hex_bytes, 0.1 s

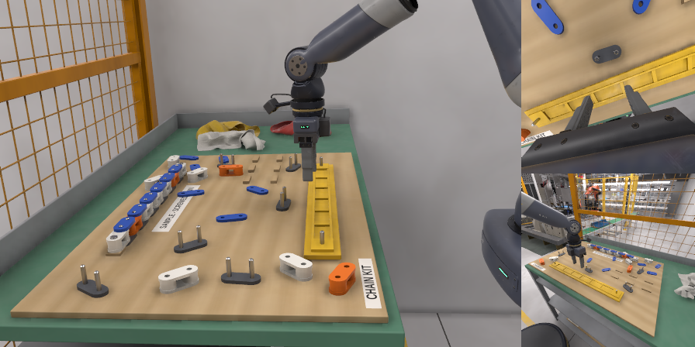R 88 322 1076, 1 100 0, 20 0 98, 60. Base. Camera 422, -1 29 96, 100 5 0

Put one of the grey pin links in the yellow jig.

81280080F800800800758800800800
